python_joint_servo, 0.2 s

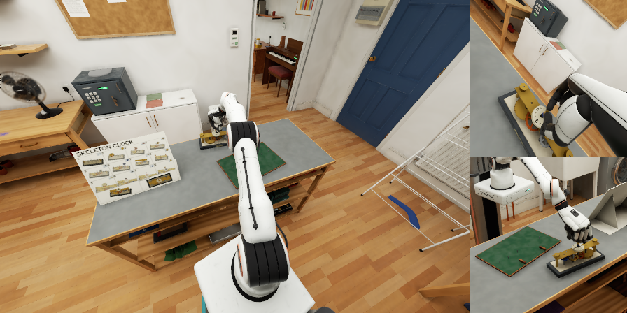R joints 23 59 46 12 52 -59, 864 -244 121, 0 -1 -100, 99 15 0, 0, tips 24 51 155, 26 78 157, 10 64 90, -14 61 80, -31 59 73. Torso joints 535. Camera 12 113 783, 60 -36 -72, -52 -86 0
arm.servo_j([0.397, 1.034, 0.801, 0.212, 0.912, -1.025])
arm.gripper.move(0.000)
arm.move_thumb(0.024, 0.051, 0.155)
arm.move_index(0.026, 0.078, 0.157)
arm.move_middle(0.010, 0.064, 0.090)
arm.move_ring(-0.014, 0.061, 0.080)
arm.move_little(-0.031, 0.059, 0.073)
torso.move(0.535)

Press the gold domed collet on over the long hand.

arm.servo_j([0.397, 1.047, 0.798, 0.216, 0.905, -1.027])
arm.move_thumb(0.025, 0.056, 0.153)
arm.move_index(0.026, 0.074, 0.155)
arm.move_middle(0.010, 0.063, 0.091)
arm.move_ring(-0.014, 0.061, 0.081)
arm.move_little(-0.030, 0.058, 0.074)
